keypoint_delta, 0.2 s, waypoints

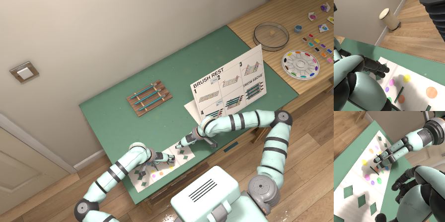R 44 1213 428, -9 99 12, -94 -5 -33, 29, tips 13 11 91, 13 68 91, 5 37 62. L -63 1233 349, -1 100 0, -98 -1 -21, 81, tips 13 10 103, 18 -89 104, 4 -89 106. Base. Camera 1285, -3 89 45, 100 4 0

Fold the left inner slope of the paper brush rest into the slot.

R503508498525501475516506475t500500500i500501500m500500500 L500500500t500500500m500501500
